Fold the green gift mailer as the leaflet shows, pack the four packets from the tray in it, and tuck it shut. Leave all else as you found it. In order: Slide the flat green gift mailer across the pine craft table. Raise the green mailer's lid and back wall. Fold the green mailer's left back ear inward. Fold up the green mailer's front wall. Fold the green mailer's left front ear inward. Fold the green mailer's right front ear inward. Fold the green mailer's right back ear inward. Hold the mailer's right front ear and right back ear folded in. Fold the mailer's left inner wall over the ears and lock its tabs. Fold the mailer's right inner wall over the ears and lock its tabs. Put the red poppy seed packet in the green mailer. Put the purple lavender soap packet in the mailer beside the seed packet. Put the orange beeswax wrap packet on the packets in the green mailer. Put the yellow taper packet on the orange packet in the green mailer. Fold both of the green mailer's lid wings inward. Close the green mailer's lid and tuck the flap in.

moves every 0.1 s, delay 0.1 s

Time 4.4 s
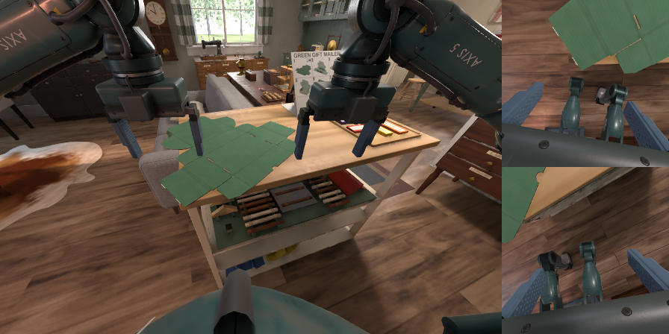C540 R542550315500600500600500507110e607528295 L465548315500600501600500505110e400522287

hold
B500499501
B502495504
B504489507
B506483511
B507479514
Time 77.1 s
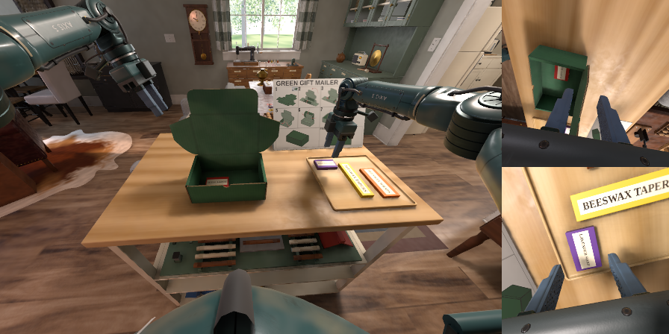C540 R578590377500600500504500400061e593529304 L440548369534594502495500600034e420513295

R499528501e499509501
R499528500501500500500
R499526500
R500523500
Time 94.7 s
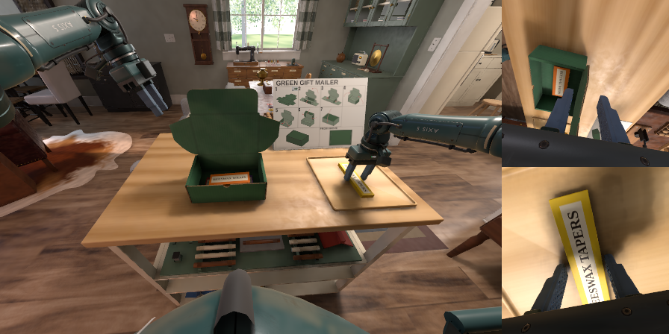C540 R598607357500600500400500495051e616531287 L440548369534594502495500600034e420513295

R500499501501499500479
hold
R500500500500500500500
hold
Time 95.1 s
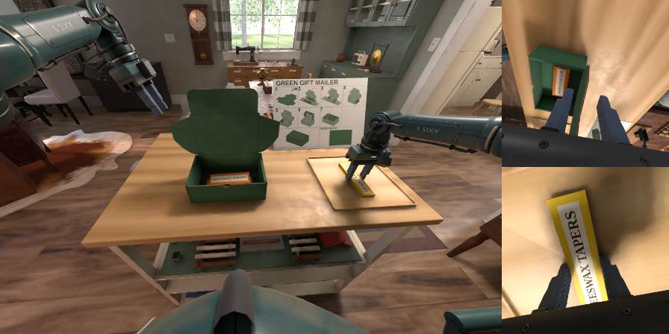C540 R598607358500600500400500494039e617531287 L440548369534594502495500600034e420513295

hold
hold
R499485500
R497470500500498500500
R485462499500488500500e497482499
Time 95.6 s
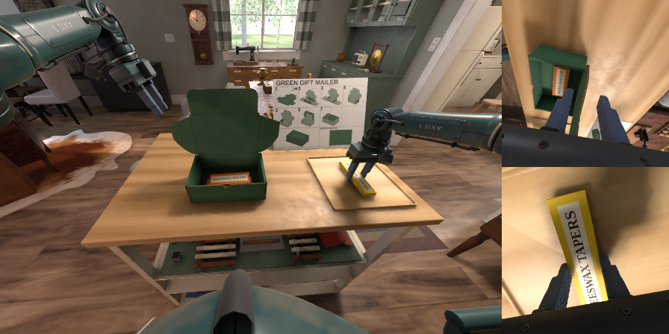C540 R596598358500600501400500491039e617528286 L440548369534594502495500600034e420513295

R472464498499476500500
R460473498500466499500
R454483497500461500500
R452487497500459500500
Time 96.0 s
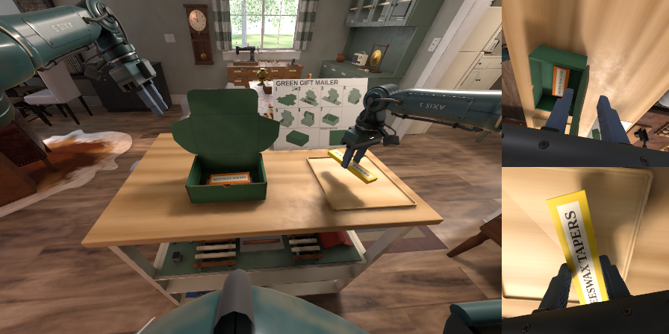C540 R579588356500600501418501442039e613523288 L440548369534594502495500600034e420513295

R452488497500459500500
R451488497500459500500
R450488497499459501500e478492514
R447489497499461500500e473491516
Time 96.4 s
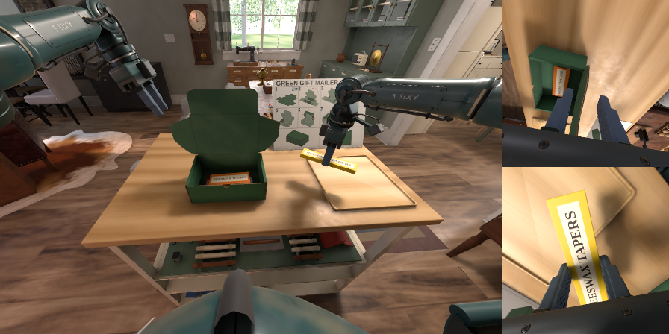C540 R560583355500600500461500408039e605520295 L440548369534594502495500600034e420513295

R444490497500464500500e470493517
R441492497500472500500
R439495498500481501500
R438499499500490501500
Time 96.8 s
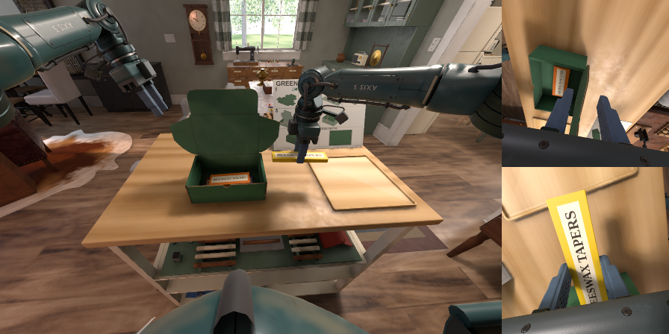C540 R534580354500600500503500400039e590518303 L440549369534594502495500600034e420513295

R439501499
R439502499501499500500
R439501499
R440501499e447503505
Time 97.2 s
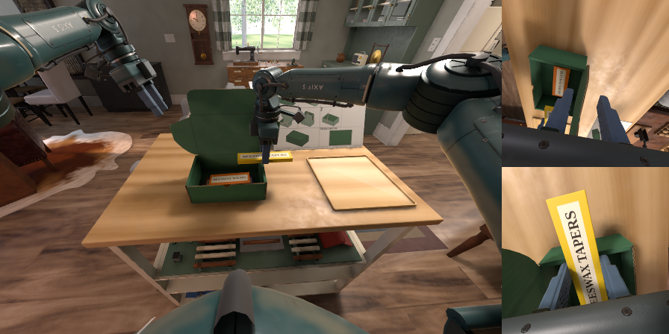C540 R508581353500600500507500400039e568519309 L440549369534594502495500600034e420513295

R442502499e446504501
R451502499
R463501499
R480500499
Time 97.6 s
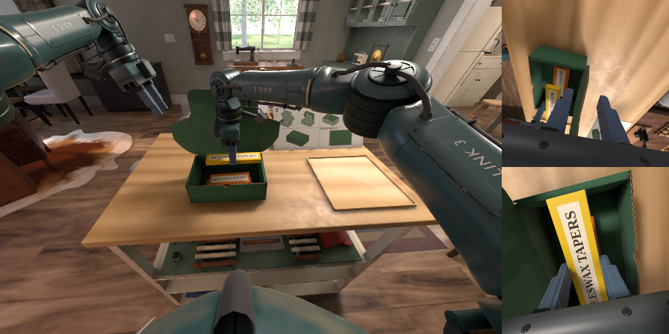C540 R485581352500600500507500400039e547522308 L440548369534594502495500600034e420513295

R494500500
hold
hold
L500500500
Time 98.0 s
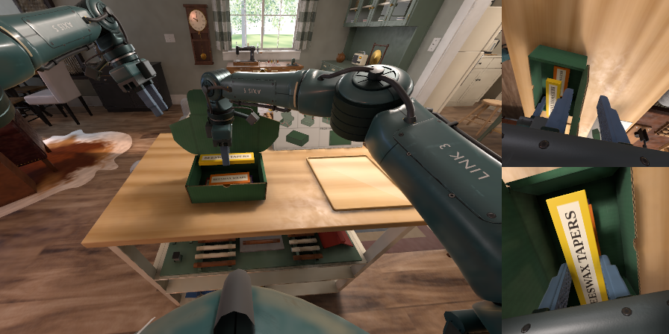C540 R484581352500600501507501400039e546522308 L440548369534594502495500600034e420513295

hold
R500507500
R500519501
R501530501
R500534500
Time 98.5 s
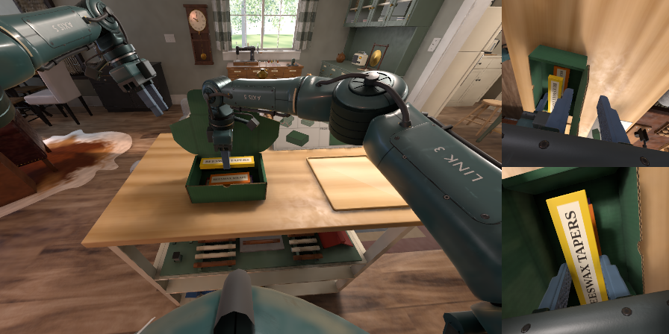C540 R484589353500600501507501400039e546526309 L440548369534594502495500600034e420513295

R500532500
R500527500
R500519500500500500514
R500508499500500500510
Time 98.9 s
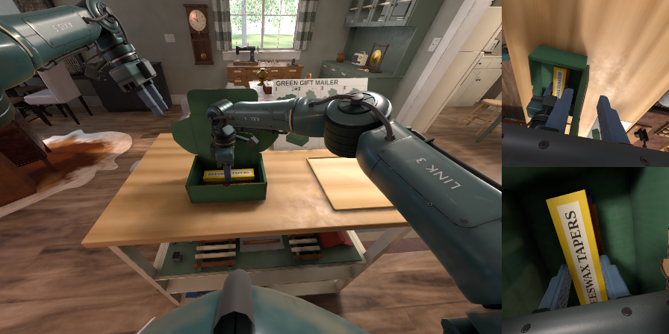C540 R484601353500600500507500400043e545532310 L440548369534594502495500600034e420513295

R500501500
hold
hold
hold
R500485500
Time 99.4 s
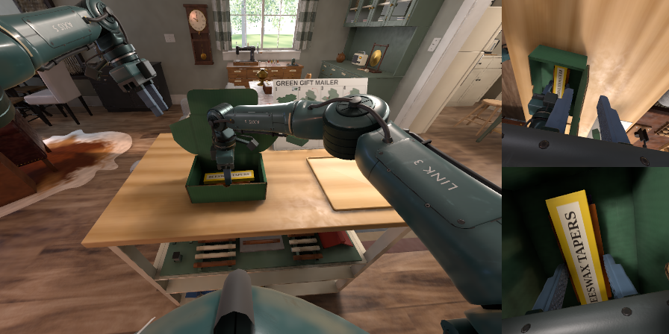C540 R484600353500600501507501400049e546532310 L440548369534594502495500600034e420513295

R501468500500500500485
R505453500500500501500
R512447500499500503500
R528453501499500507500
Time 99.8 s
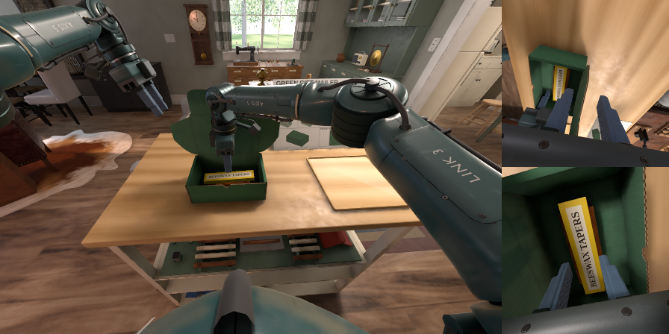C540 R487583353498600501506501400034e550523309 L440548369534594502495500600034e420513295

R543464500499500511500e561480497
R552472501499500514500e570488494
R554477501498500514500e569497489
R555478501498500514500e565504485
